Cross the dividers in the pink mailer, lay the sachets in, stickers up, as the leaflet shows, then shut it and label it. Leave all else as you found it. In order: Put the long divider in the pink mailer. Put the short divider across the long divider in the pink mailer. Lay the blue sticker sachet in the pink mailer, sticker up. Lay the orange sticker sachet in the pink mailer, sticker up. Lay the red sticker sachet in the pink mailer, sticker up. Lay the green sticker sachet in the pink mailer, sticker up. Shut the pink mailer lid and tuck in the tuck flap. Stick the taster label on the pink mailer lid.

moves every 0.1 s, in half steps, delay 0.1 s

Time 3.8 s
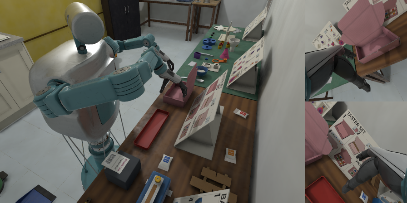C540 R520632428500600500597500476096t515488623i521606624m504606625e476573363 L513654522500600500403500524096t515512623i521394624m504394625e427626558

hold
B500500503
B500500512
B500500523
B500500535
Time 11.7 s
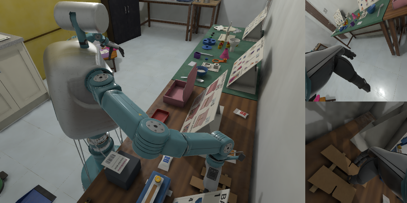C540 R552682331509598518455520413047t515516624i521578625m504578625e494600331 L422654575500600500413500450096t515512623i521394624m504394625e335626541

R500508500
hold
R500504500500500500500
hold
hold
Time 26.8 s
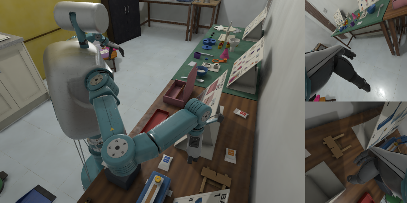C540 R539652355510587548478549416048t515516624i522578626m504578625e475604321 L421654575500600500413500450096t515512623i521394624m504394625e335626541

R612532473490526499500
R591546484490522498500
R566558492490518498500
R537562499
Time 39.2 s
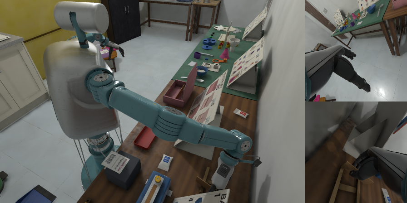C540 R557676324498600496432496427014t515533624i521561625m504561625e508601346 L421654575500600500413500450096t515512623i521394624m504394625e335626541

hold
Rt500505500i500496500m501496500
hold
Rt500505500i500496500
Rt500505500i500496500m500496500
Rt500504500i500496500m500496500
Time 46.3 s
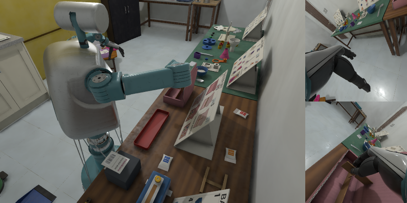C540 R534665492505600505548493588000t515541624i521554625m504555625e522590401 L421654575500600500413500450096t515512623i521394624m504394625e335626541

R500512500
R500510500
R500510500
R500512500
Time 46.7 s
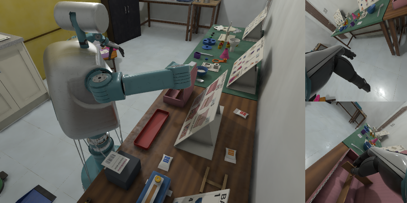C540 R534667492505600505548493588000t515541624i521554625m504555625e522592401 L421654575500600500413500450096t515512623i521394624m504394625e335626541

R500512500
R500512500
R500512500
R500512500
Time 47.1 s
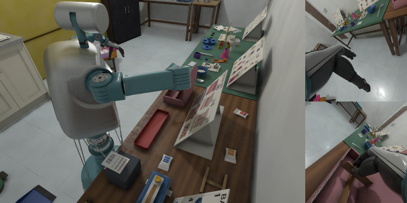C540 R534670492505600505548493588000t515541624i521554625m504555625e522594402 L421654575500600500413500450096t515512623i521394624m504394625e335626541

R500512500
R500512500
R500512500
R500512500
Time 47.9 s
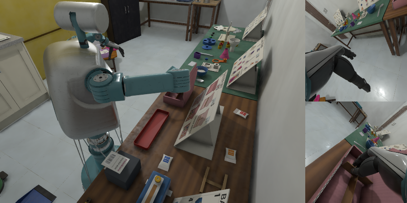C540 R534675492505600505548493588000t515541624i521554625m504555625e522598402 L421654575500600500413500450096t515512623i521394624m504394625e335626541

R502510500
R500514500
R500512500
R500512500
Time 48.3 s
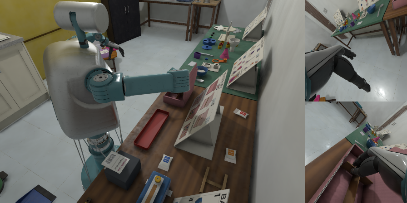C540 R534677492505600505548493588000t515541624i521554625m504555625e522598403 L421654575500600500413500450096t515512623i521394624m504394625e335626541

hold
hold
Rt501507498i499495499
Rt500502499i500498499m500499499
Rt500499500i500501500m500501500
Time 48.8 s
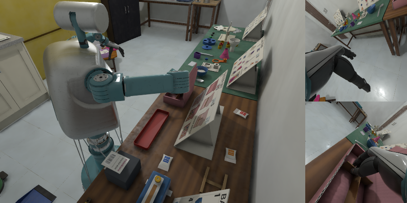C540 R534678492505600505548493588000t515541624i521554625m504555625e522599403 L421654575500600500413500450096t515512623i521394624m504394625e335626541

Rt500499500m500502500
Rt500498500i500502500m500502500
Rt500498500i500503500m500503500
Rt500493500i500506500m500505500
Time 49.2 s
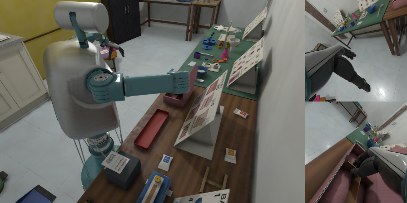C540 R534679492505600505548493588003t515539625i521556625m504557625e522600403 L421654575500600500413500450096t515512623i521394624m504394625e335626541

Ri500505500m500504500
Ri500503500
Rm500500501
Rm500500501
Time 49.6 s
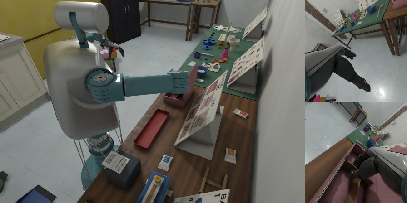C540 R534679492505600505548493588014t515533625i521561625m504561625e522600403 L421654575500600500413500450096t515512623i521394624m504394625e335626541

hold
hold
R500480500
R498456500
R499432496
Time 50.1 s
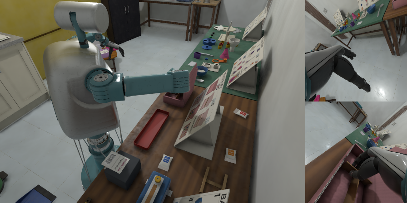C540 R535676492505600505548493588014t515532625i521561625m504561626e522599403 L422654575500600500413500450096t515512623i521394624m504394625e335626541

R498420485e501442473
R488428450504498499500e502450435
R477450412508496500500e500470393
R468474389508496500500
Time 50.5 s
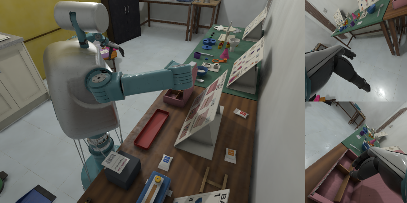C540 R533661485506600507547491588014t515532625i521561625m504561626e522589396 L421654575500600500413500450096t515512623i521394624m504394625e335626541

R465490386506496501500
R460510387506498501500
R460522387506500501500
R465530384
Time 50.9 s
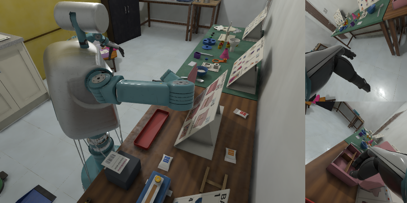C540 R525660462505599513545486588014t515532625i521561625m504561626e520590369 L421654575500600500413500450096t515512623i521394624m504394625e335626541

R471528385501500502500
R482520384501500502500
R492514383501500502500
R497510380499502504500
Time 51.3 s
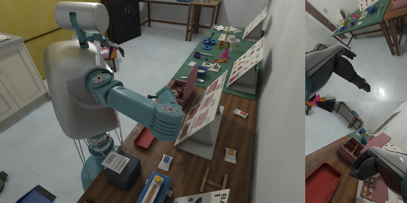C540 R521665438505599515546484588014t515532625i521561625m504561626e506596343 L422654575500600500413500450096t515512623i521394624m504394625e335626541

R495510381497504503500
R489506382495504503500e375520423
R485500381495504503500
R483494380493504502500
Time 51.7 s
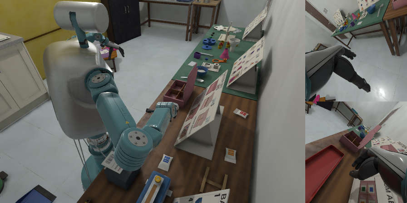C540 R519666413503599514548486586014t515532625i521561625m504561626e481602323 L422654575500600500413500450096t515512623i521394624m504394625e335626541

R480490382491506504500
R480486384491506504500
R477486385491506504500e391492491
R477490387489506503500e401498500
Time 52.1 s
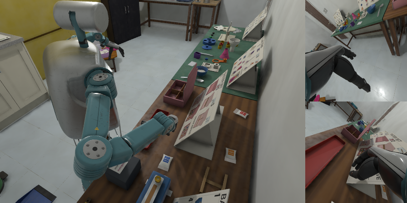C540 R515664388502600509552491585014t515532625i521561625m504561626e455600315 L421654575500600500413500450096t515512623i521394624m504394625e334625541

R478498391489506503500e416500506
R481516411489506503500
R486534433491504502500
R493548461493502502500
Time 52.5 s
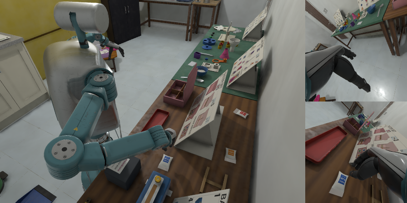C540 R510665367501600502556498583014t515532625i521561625m504561626e437600316 L421654575500600500413500450096t515512623i521394624m504394625e335626541

R498548485
R499530498
R500510500
hold
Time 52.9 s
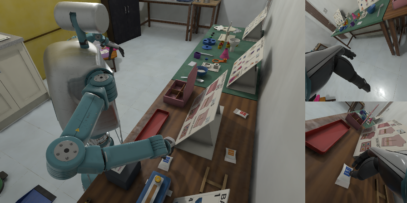C540 R509673364500600500557500582014t515532625i521561625m504561626e437600316 L422654575500600500413500450096t515512623i521394624m504394625e335626541

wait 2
Rt500495501i499507502m500497497
Rt500482502i498521503m501486485
Rt500467501i496534501m502480466
Rt501463498i495536497m502486457
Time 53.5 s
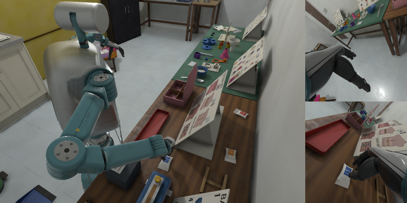C540 R509673364500600500557500582026t515522626i520575628m505552616e437600316 L421654575500600500413500450096t515512623i521394624m504394625e335626541

Rt501471496i496524495
Rm501500484
Rm500500495
Ri500502500m500501496
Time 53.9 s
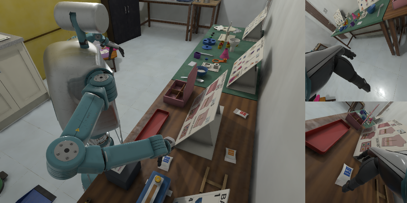C540 R509673364500600500557500582070t516489623i516604624m507542578e437600316 L421654575500600500413500450096t515512623i521394624m504394625e335626541

Ri500501500
Rt500506502i500494502
R500508500t500508502i500491502m500501499
R500518498t500519504i500481504m500500498
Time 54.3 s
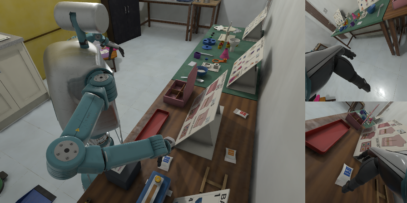C540 R509673364500600500557500582068t516490624i516603625m506543575e437600316 L421654575500600500413500450096t515512623i521394624m504394625e335626541

R500526498t500505500i500495500m500501500
R500530498t500502500i500499500e506514500
R500530498t500512501i500487501m500500499
R500528498t500499499i500502499m500500501
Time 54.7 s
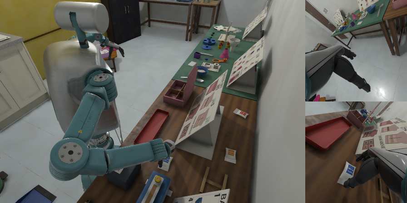C540 R509679364500600500557500582055t516499625i515594626m506544574e438602316 L422654575500600500413500450096t515512623i521394624m504394625e335626541

R500524500t500508500i500492500m500500499
R500520500t500491498i500510498m500500501
R498514500t500494499i500506499
R500510500
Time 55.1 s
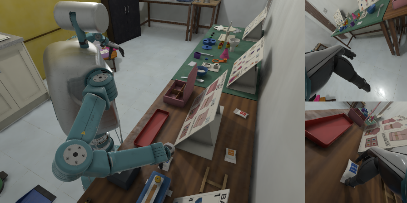C540 R509683363500600500556500583050t516503625i515591626m506544574e440603316 L422654575500600500413500450096t515512623i521394624m504394625e335626541

R500506500
hold
hold
Rt500502500i500498500
Rt500507500i500493500
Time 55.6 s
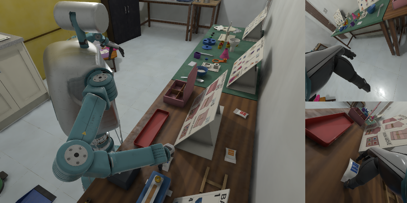C540 R509685363500600500557500582056t516498624i515595625m506544574e440604316 L421654575500600500413500450096t515512623i521394624m504394625e335626541

Rt500512500i500488500
Rt500512500i500488500
Rt500511500i500488500
Rt500511500i500488500
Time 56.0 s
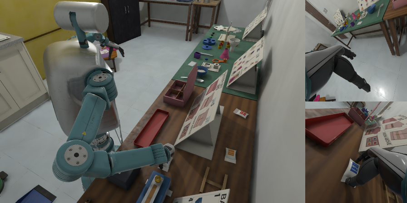C540 R509684363500600500557500582041t516508624i515583625m506544574e440604316 L421654575500600500413500450096t515512623i521394624m504394625e335626541

Rt500511500i500488500
Rt500498500i500488500
Ri500487500
Rt500501499i500497499
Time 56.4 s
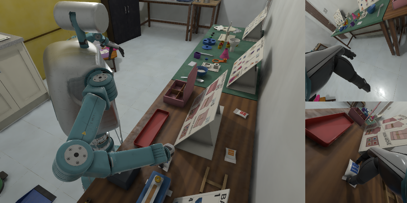C540 R509684363500600500557501582032t515511625i515572626m506544574e440604316 L421654575500600500413500450096t515512623i521394624m504394625e335626541

Rt500506500i500498499m500500498
Rt500508500m500500497
hold
Rm500500498
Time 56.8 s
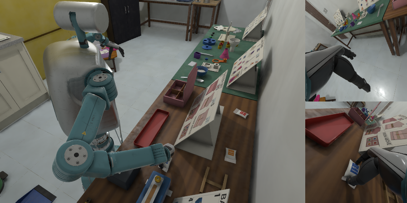C540 R509684363500600500557500582032t515511625i515571625m507544572e440604316 L421654575500600500413500450096t515512623i521394624m504394625e335626541

hold
hold
hold
hold
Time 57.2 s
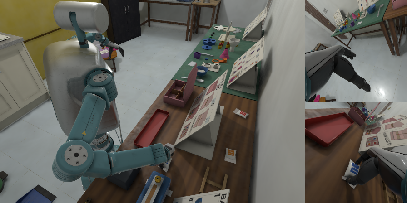C540 R509684363500600500557500582030t515512625i515571625m507544571e440604316 L421654575500600500413500450096t515512623i521394624m504394625e335626541

Ri500497500
hold
hold
Rt500505499i501496499
hold
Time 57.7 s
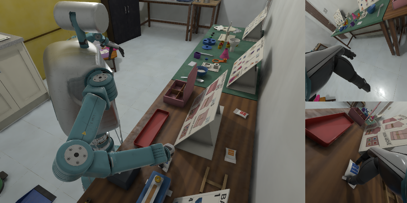C540 R509684363500600500557500582030t515512625i515571626m507544571e440604316 L421654575500600500413500450096t515512623i521394624m504394625e335626541

hold
Rt500504500
R500496500
R500478500
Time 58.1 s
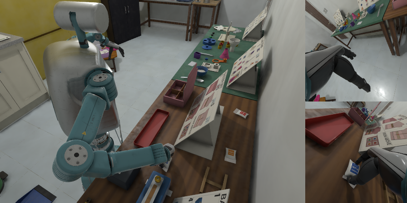C540 R509684363500600500557500582028t515514624i516569625m507544571e440604316 L421654575500600500413500450096t515512623i521394624m504394625e335626541

R501456504
R505436520502498500500e490486499
R512428542504494499500e508492500
R520440575504492499500e540492496
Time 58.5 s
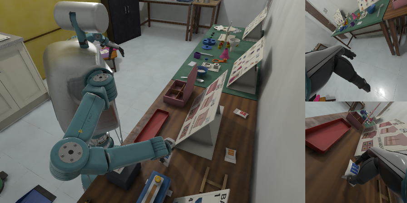C540 R510674366500600501556499583027t515515624i516569625m507544571e439601316 L421654575500600500413500450096t515512623i521394624m504394625e335626541

R526460603504492499500e577496497
R528476616504492499500e601498501
R527484620505494497500e611504509
R525488622505496497500e619506520
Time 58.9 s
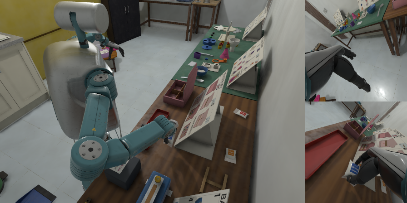C540 R515666387501600503551497586027t515515624i516569625m507544571e453600315 L422654575500600500413500450096t515512623i521394624m504394625e335626541

R523490621507498498500
R521492623
R518494624504502499500
R512492625502504499500
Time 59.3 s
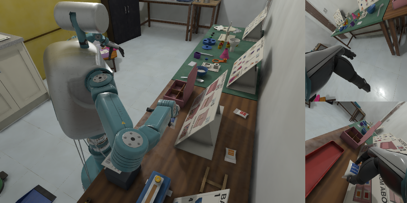C540 R520664413502600506549494587027t515515624i516569625m507544571e479601322 L422654575500600500413500450096t515512623i521394624m504394625e335626541

R508490624503506497500
R508488624503508497500
R510488622502508499500e598486619
R517488622502510499500e584484626
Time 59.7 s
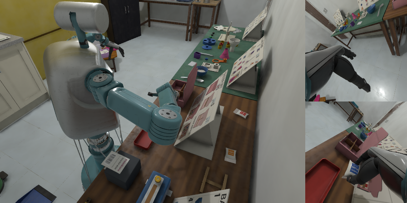C540 R522662440503600507553492585027t515515624i516569625m507544571e505598341 L421654575500600500413500450096t515512623i521394624m504394625e335626541

R523488621501512496500
R531488621500514498500
R541490617500516498500
R552494612499518498500
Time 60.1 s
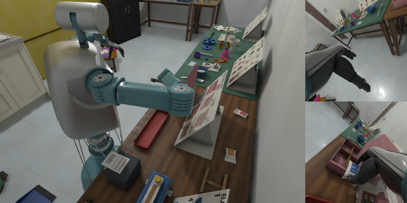C540 R528660465505600507560491580027t515515624i516569625m507544571e520595368 L421654575500600500413500450096t515512623i521394624m504394625e335626541

R562496604499518498500e514496617
R572500599499518498500e504498608
R575506589499518498500e496506604
R570516573499516498500e492516591
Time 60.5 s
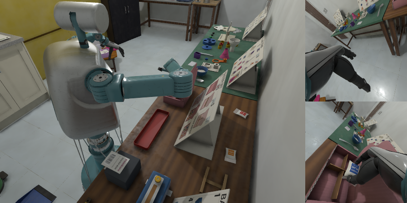C540 R541660487507600504570492571027t515515624i516569625m507544571e523595393 L422654575500600500413500450096t515512623i521394624m504394625e335626541

R560528556499512498500e488522571
R539540533499508498500
R520544511499506498500
R508530500
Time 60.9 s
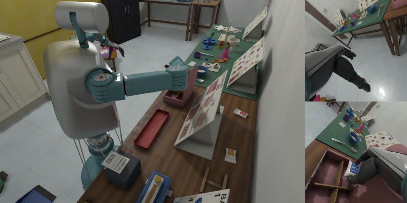C540 R551666498508600502575493566027t515515624i516569625m507544571e521599409 L422654575500600500413500450096t515512623i521394624m504394625e335626541

hold
hold
hold
hold
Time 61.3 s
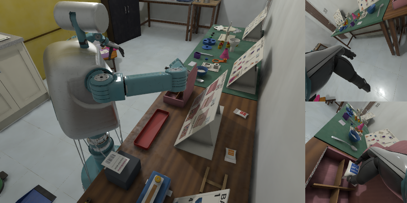C540 R551668497509600502576492565027t515515624i516569625m507544571e520601410 L421654575500600500413500450096t515512623i521394624m504394625e335626541

R502512499
R502524499
R502532499
R504536501
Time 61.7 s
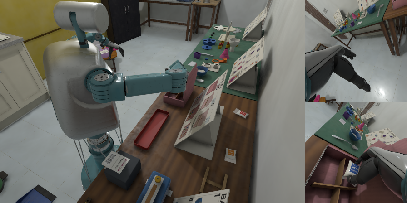C540 R552672497509600502576492565027t515515624i516569625m507544571e520603411 L421654575500600500413500450096t515512623i521394624m504394625e335626541

R504536501
R502534500
R502528499
R502526499
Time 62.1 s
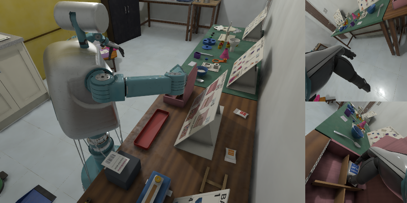C540 R552679497509600502575492565027t515515624i516569625m507544571e519607412 L421654575500600500413500450096t515512623i521394624m504394625e335626541

R502520500
R501516502e497504505
R501508502e499500504
R502502500e500498500
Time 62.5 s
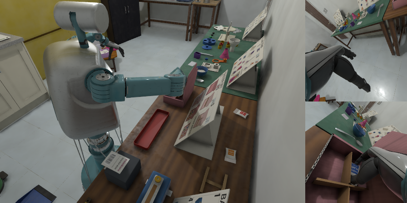C540 R553683497509600502575492565027t515515624i516569625m507544571e519610413 L421654575500600500413500450096t515512623i521394624m504394625e335626541

hold
hold
hold
Rt500501500i500502500m500500501
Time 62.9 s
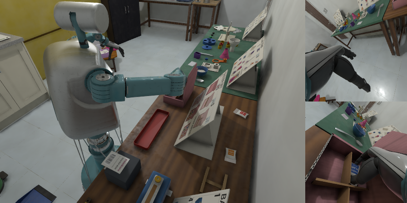C540 R553683497509600502575492565027t515515624i516569625m507544571e519610413 L421654575500600500413500450096t515512623i521394624m504394625e335626541

R500502502t500499500i499508500m500500502
Rt500498500i500510500
Ri500508500m500500503
Ri500506500
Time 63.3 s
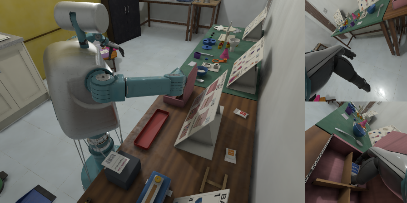C540 R553683498509600502575492565033t515514624i515578625m507544573e518610413 L421654575500600500413500450096t515512623i521394624m504394625e335626541

Ri500502500
hold
Ri500499500
R502498500
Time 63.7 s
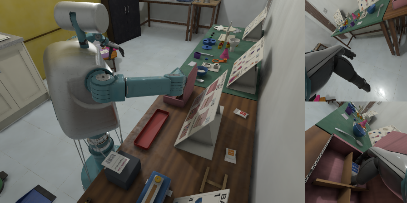C540 R553683498509600502575492565035t515513624i515581625m507544574e518610413 L421654575500600500413500450096t515512623i521394624m504394625e335626541

R502496500i500499500
R500494500
R498494500
hold
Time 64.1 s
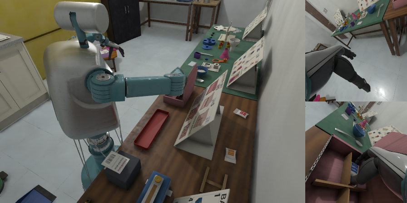C540 R553682498509600502575492565035t515513624i515581625m507544574e519610413 L421654575500600500413500450096t515512623i521394624m504394625e335626541

hold
hold
R498480500
R496454499
R494426499
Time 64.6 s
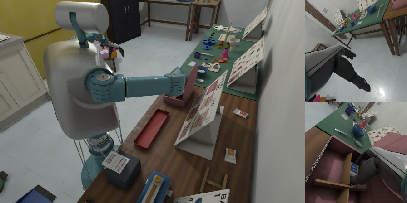C540 R553681498509600502575492565035t515513624i515581625m507544574e519609413 L422654575500600500413500450096t515512623i521394624m504394625e335626541

R488408497500496500500e511442482
R477394492500490500500e510430468
R465388485500484500500e509430463
R459386475498482501500
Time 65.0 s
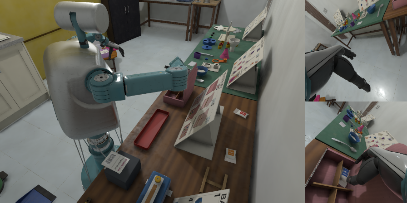C540 R550662497509600503573491567034t515513624i515580625m507544574e521598408 L422654575500600500413500450096t515512623i521394624m504394625e335626541

R459386467498480501500
R466388456498480501500
R475394442498482501500
R492404426498482501500e492454418
